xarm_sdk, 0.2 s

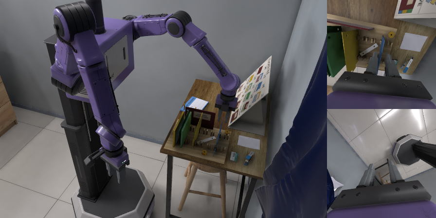R 297 -380 201, 0 0 -100, -94 35 0, 40. L 594 147 144, -1 0 -100, 100 1 -1, 24. Base. Camera 659 -935 992, -26 75 -61, 94 33 1
right.set_servo_cartesian([297.5, -380.1, 201.2, 179.8, -0.1, -110.5])
right.set_gripper_position(362)
left.set_servo_cartesian([594.2, 146.5, 143.5, -179.3, 0.0, 90.4])
left.set_gripper_position(218)
base.move(0.0, 0.0, 0.0)

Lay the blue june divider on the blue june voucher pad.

right.set_servo_cartesian([297.6, -380.1, 201.2, 179.8, -0.1, -110.5])
left.set_servo_cartesian([593.6, 147.0, 122.4, -179.0, -0.3, 90.4])
